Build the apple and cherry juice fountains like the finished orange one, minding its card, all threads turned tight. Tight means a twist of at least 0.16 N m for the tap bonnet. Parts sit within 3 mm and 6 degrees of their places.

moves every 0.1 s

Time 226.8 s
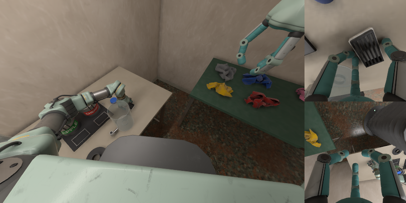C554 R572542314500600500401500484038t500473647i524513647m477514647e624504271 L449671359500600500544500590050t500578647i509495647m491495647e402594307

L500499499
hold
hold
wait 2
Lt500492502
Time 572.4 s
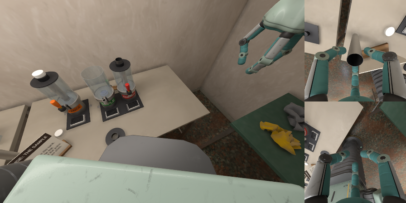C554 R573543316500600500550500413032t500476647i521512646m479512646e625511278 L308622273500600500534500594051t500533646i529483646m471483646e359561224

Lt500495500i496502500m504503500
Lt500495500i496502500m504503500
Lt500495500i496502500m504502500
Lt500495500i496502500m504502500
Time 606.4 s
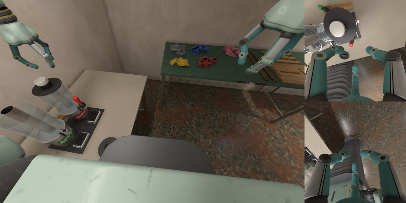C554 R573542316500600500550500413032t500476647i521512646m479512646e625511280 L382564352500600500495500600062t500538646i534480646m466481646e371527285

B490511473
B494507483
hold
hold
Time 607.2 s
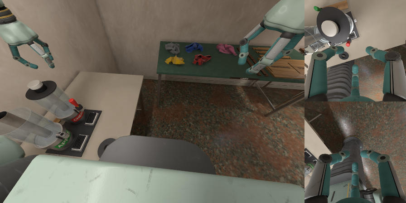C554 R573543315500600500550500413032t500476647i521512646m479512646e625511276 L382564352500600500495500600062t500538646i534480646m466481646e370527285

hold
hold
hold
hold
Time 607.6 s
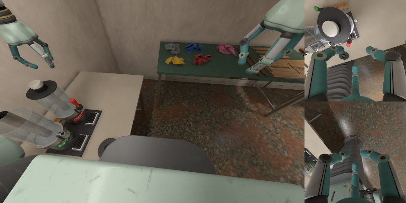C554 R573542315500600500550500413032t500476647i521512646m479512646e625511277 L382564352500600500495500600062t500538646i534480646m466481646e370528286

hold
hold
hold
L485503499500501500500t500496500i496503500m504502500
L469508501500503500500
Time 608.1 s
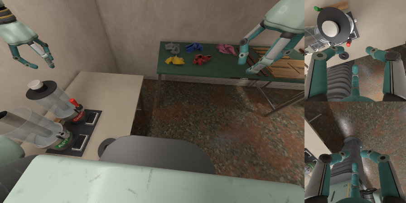C554 R573543315500600500550500413032t500476647i521512646m479512646e625511277 L381565352500600500495500600060t500537646i533480646m467481646e370528285

L450514503500505500500m504502500
L440517504500507500500t500497500i496502500m504502500
L434519503500508500500t500497500
L433520500501510501500t500491498i488507496m512507496
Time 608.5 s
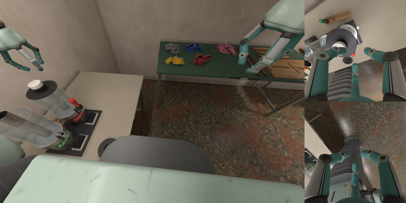C554 R573542315500600500550500413032t500476647i521512646m479512646e625511277 L363571353501600499502501600050t500533646i528483646m472484646e370529286

L434521494501511501500t500499501i498501501m501501501
L436522485501512501500t500490497i487507495m513508495
L440522474500512501500t500503501i504498502m496497502
L445522463500513501500
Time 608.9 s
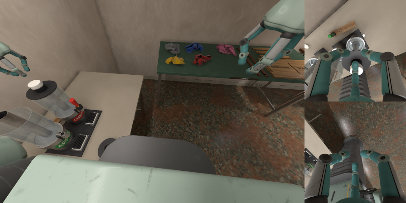C554 R573543315500600500550500413032t500476647i521512646m479512646e625511277 L343578351501600500514500599031t500525645i520488644m481489644e370532287

L453522453500513501500
L460522445501514501500t500502501
L467525442501514500500
L473530442500513500500m499500500
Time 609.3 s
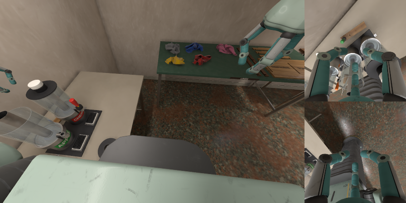C554 R573542315500600500550500413032t500476647i521512646m479512646e625511277 L325587333500600500531500595046t500531646i526485647m474484647e363538274

L479540448500513500500
L483549456500512500500
L487558465500512500500
L490563473500511500500
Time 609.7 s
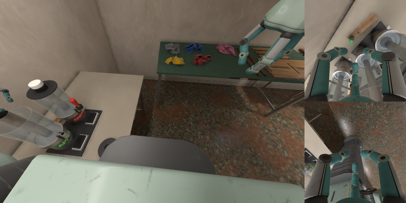C554 R573542316500600500550500413032t500476647i521512646m479512646e625511277 L318603318500600500545500589046t500531647i526485647m473485647e358547260

L493566481500510500500
L496565487500508500500
L498557492501506501500
L500546495501504501500
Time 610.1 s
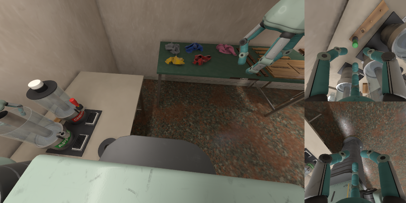C554 R573542316500600500550500413032t500476647i521512646m479512646e625511277 L316626313500600499554501584046t500531647i526485647m473485647e358551259

L500528497
L501513498
hold
hold
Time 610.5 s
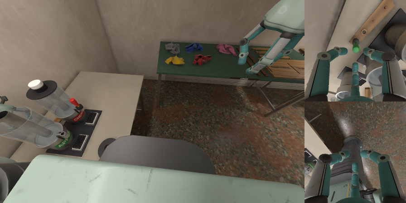C554 R573543315500600500550500413032t500476647i521512646m479512646e625511277 L316634312500600500556500583046t500531647i526485647m473485647e358552261

hold
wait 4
L502497499
L503497499
hold
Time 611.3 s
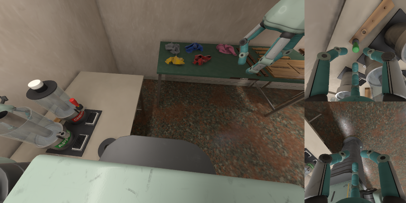C554 R573543316500600500550500413032t500476647i521512646m479512646e625511277 L316634313500600500556500583046t500531647i526485647m473485647e358552260

L502497499
hold
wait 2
L504508496
L505519493
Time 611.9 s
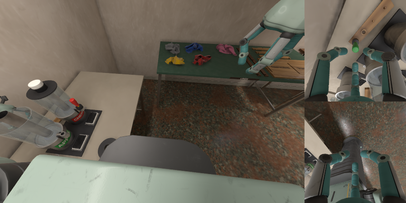C554 R573543316500600500550500413032t500476647i521512646m479512646e625511277 L316634313500600500556500583046t500531647i526485647m473485647e358552260

L505530492500501499500
L503533495
L502530497
L501524499
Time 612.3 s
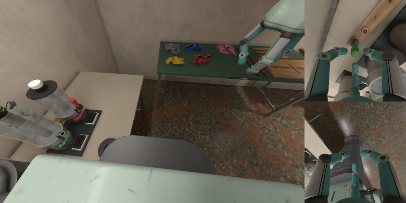C554 R573542316500600500550500413032t500476647i521512646m479512646e625511277 L317645311501600500556500583046t500531647i526485647m473485647e359554264

L501514498
hold
L501500498
hold
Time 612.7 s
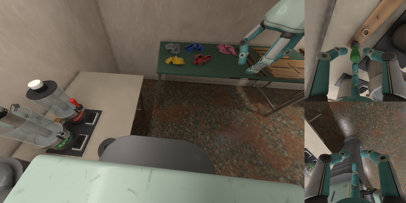C554 R573543315500600500550500413032t500476647i521512646m479512646e625511277 L317649311501600500556500583046t500531647i526485647m473485647e360555266

hold
hold
hold
Lt500495500i496502500m505503500
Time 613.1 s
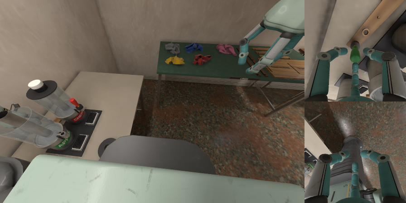C554 R573542316500600500550500413032t500476647i521512646m479512646e625511277 L317649311501600500556499583046t500531647i526485647m473485647e360556267

hold
Lt500495500i496502500m505503500
Lt500495500i496503500m505503500
Lt500495500i496503500m505503500
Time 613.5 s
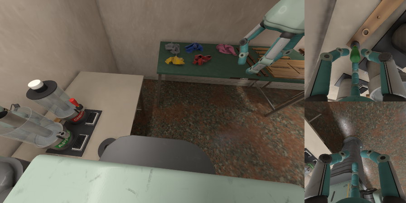C554 R573542315500600500550500413032t500476647i521512646m479512646e625511277 L317649311501600500556500583032t500524647i521488647m480488647e360556267

Lt500495500i496502500m505503500
Lt500495500i496502500m505503500
Lt500495500i496502500m505503500
Lt500495500i496502500m505503500
Lt500496498i495503498m505503497
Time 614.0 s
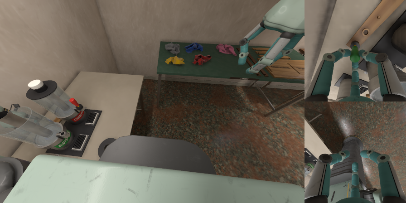C554 R573543316500600500550500413032t500476647i521512646m479512646e625511277 L317649311501600500556500583022t500518647i518490647m484491648e360556267

Lt500489494i485509492m515509491
Lt500481489i476514484m524514483
L502493499t500479488i474515482m526515481
L502483499t500482491i477513486m523514485
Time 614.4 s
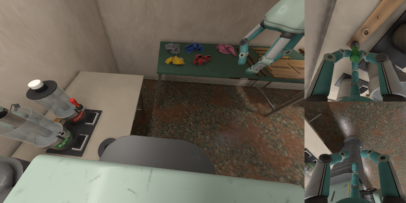C554 R573542315500600500550500413032t500476647i521512646m479512646e625511277 L317649311501600500556500583019t500517646i516491646m486491646e360555266

L502469499500501500500t500486493i482510490m518511489
L502455499500502500500
L502443499500504500500
L503435499500506501500t500485493i481511489m519512488
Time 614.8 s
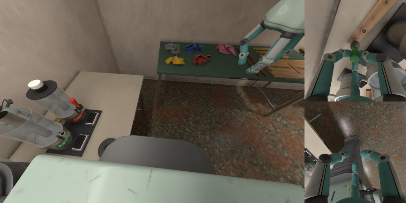C554 R573542315500600500550500413032t500476647i521512646m479512646e625511277 L317636311501600500558499581019t500517646i516491646m486491646e358552259

L503430499500508501500t500483491i478512486m521514486
L503429500500509500500t500481490i476514484m524515484
L504429500499510500500t500480489i475514483m525515482
L506429501499511500500
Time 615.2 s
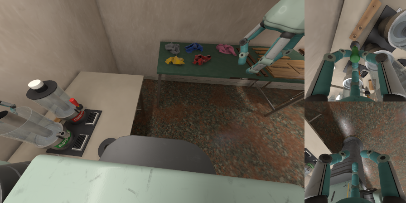C554 R573542316500600500550500413032t500476647i521512646m479512646e625511277 L318613312500600501566499575019t500517646i516491646m486492646e357551252

L507429501499511500500
L508429502499512500500
L508440502500510500500
L507460501500507500500
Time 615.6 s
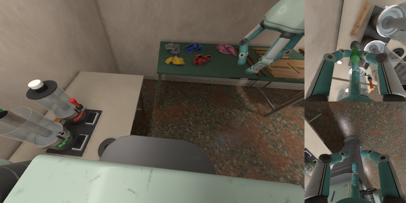C554 R573543316500600500550500413032t500476647i521512646m479512646e625511277 L320590312500600500575500566019t500517646i516491646m486491646e357548255

L505478500500504500500
L503488500
L503490500499502500500
L502490499
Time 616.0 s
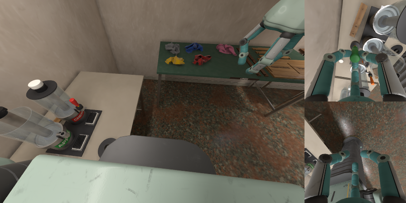C554 R573542316500600500550500413032t500476647i521512646m479512646e625511277 L321584313500600500578500563019t500517646i516491646m486491646e358546256

L503489499499502500500
L503489499500502500500
L503490500m524516483
L503491500500502500500
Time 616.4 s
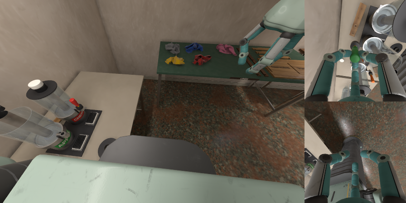C554 R573543316500600500550500413032t500476647i521512646m479512646e625511277 L321581313500600500579500561019t500517646i516491646m486492646e358546257

L504491500500502500500
L503490500t500485493i482511490m518512489
L503489499500502500500t500486493i483510490m517512489
L502488499
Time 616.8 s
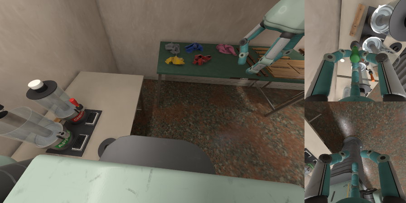C554 R573543316500600500550500413032t500476647i521512646m479512646e625511277 L322579314500600500580500559019t500517646i516491646m486492646e358545258

L503488499500502500500
Re498501501 L502489499
L504485499500503500500
L508466501500506500500
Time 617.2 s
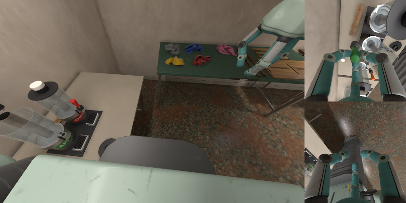C554 R573544316500600500550500413032t500476647i521512646m479512646e626512277 L323579314501600500582500558019t500518646i516491646m485492646e358545259

L515439504500511500500
L523421506500515501500
L532417507500517501500e515434507
L543429511501516501500e515442505
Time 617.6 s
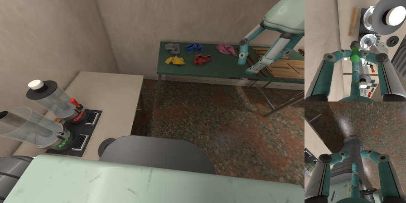C554 R573543315500600500550500413032t500476647i521512646m479512646e626511277 L329559318500600499589500545019t500518646i516491646m485492646e361529262

L551457516500515500500
L557479522500515500500
L560495525500515500500t500485493i482511490m518512489
L562505527500515499500t500484492i481512488m519512488
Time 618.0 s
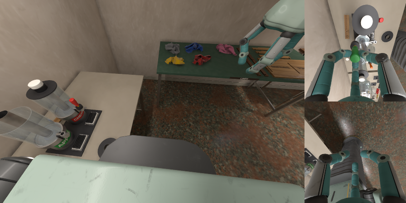C554 R573542316500600500550500413032t500476647i521512646m479512646e625510277 L346548325499600499596501529019t500518646i516491646m485492646e363520264

L563508527500515499500t500482490i478513486m522514485
L564508526500515499500t500480489i476514484m524515483
L565507526500515499500t500479489
L565506526501515499500i476515484
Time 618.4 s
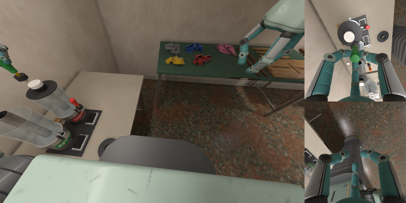C554 R573542315500600500550500413032t500476647i521512646m479512646e625511277 L368551334499600499599501511019t500517646i516491646m486492646e366521270

L565507526501514499500t500480489
L564508527501514499500
L563509527500513499500
L562513527500513499500
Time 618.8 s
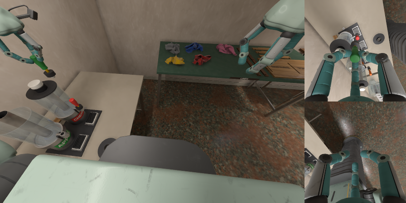C554 R573542315500600500550500413032t500476647i521512646m479512646e625510277 L389554344500600499600500494019t500517646i516491646m486492646e370520281

L560520525501512500500
L555531523501512500500
L548542519501511499500
L538552515500511499500e510529527
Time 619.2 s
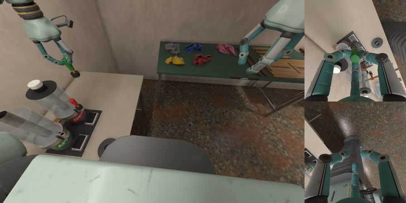C554 R572542315500600500550500413032t500476647i521512646m479512646e625510277 L408564353499600499598501480019t500517646i516491646m486492646e376523293

L528558511500510499500e505537521
L519563507501509499500
L513563504501508499500
L508559502501506500500
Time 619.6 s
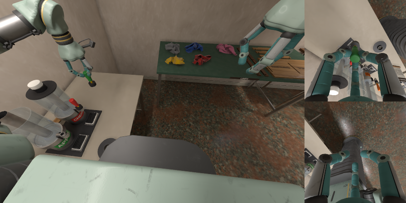C554 R573542315500600500550500413032t500476647i521512646m479512646e625511276 L417585356500600499595500469019t500517646i516491646m486492646e377535298

L504548500500505500500
L502529499
hold
Lt500483491i480512487m520514487
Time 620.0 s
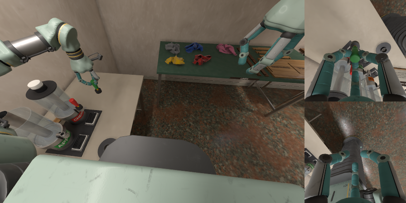C554 R573542315500600500550500413032t500476647i521512646m479512646e625511276 L418598357500600499594500465019t500517646i516491646m486492646e377541299

Lt500486493i483511490m517512490
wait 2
Lt500485493
L500499499
L499499499
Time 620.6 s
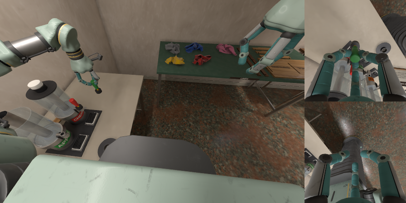C554 R573542315500600500550500413032t500476647i521512646m479512646e625511277 L418598357500600499594500465020t500518646i516491646m485492646e377541299

hold
hold
L500499498
hold
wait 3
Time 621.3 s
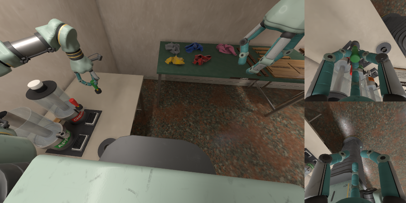C554 R573542315500600500550500413032t500476647i521512646m479512646e625511277 L417598357500600499594500465020t500518646i516491646m485492646e377541299

B495499505
B482497517
B467494533
B454490546
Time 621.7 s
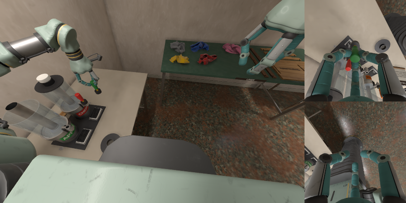C555 R572543313500600499550499413032t500476647i521512646m479512646e625510272 L417599354499600498594500465020t500518646i516491646m485492646e377541299

B445488553
B442488555
L503497498501500500500 B446489552
B456491544
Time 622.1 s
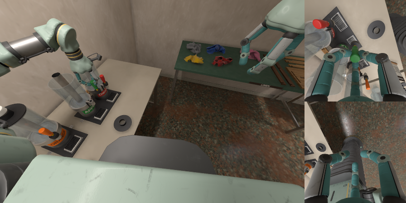C554 R573542315500600501550501413032t500476647i521512646m479512646e627511280 L418597357500600500594500465020t500518646i516491646m485492646e379542306

B470494531
B486497515
hold
hold
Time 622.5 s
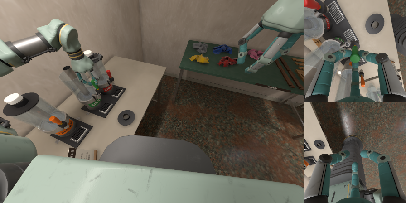C554 R573543317500600500550500413032t500476647i521512646m479512646e624511278 L417598358500600500594500465020t500518646i516491646m485492646e377542301

hold
hold
hold
hold
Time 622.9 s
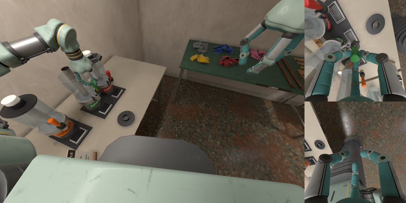C554 R572542314500600500550500413032t500476647i521512646m479512646e625510276 L417598356500600500594500465020t500518646i516491646m485492646e377541298

hold
hold
hold
hold
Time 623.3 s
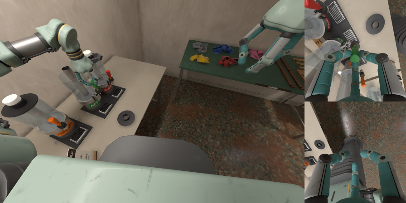C554 R573543316500600500550500413032t500476647i521512646m479512646e625511277 L417598357500600499594500465020t500518646i516491646m485492646e377541299

hold
hold
hold
R500499498 L501498498
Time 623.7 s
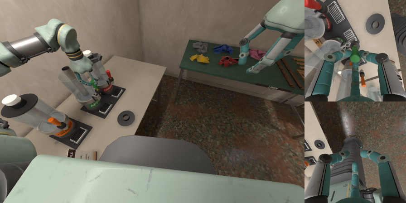C554 R573542315500600500550500413032t500476647i521512646m479512646e625511277 L417598356500600500594500465020t500518646i516491646m485492646e377541299

hold
hold
L498504498
L496508496501500500500
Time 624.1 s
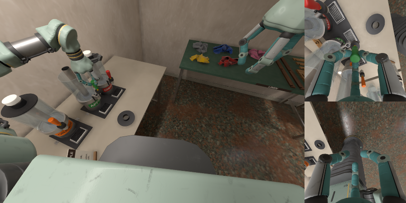C554 R572543315500600500550500413032t500476647i521512646m479512646e625511277 L417599356500600499594500465020t500518646i516491646m485492646e377542299

L495508496
L497504497
hold
hold
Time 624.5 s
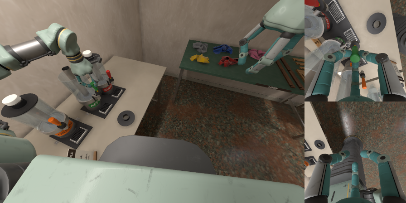C554 R572542315500600500550500413032t500476647i521512646m479512646e625511277 L416601356500600500594500465020t500518646i516491646m485492646e376543298

hold
Lm516513489
hold
hold
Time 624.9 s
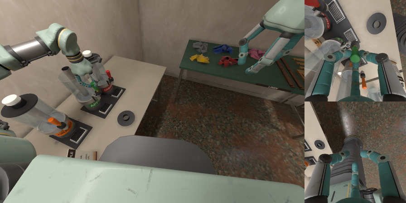C554 R572543315500600500550500413032t500476647i521512646m479512646e625511277 L416601356500600500594500465020t500518646i516491646m485492646e376543298

L488500504
L477503509499500499500
L473508511498500499500
L479512508
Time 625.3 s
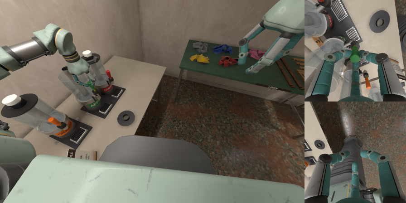C554 R572543315500600500550500413032t500476647i521512646m479512646e625511277 L409603359501600499594499465020t500518646i516491646m485492646e375543297

L489511504499500500500
L496507501
L500504499
L501503498t500484492m517512490
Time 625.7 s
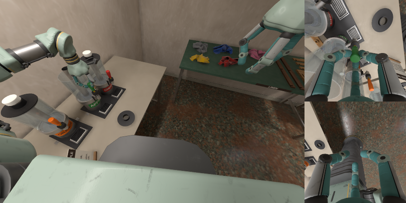C554 R572543315500600500550500413032t500476647i521512646m479512646e625511277 L407606360501600498594499465020t500518646i516491646m485492646e375545297

L501503498
R501499498 L501503499
L501502499
hold
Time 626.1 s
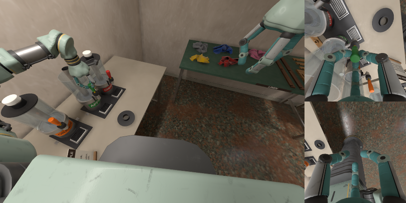C554 R572543315500600500550500413032t500476647i521512646m479512646e625511277 L407608360501600498594499465020t500518646i516491646m485492646e375546298

hold
hold
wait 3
L500506499
L500513499
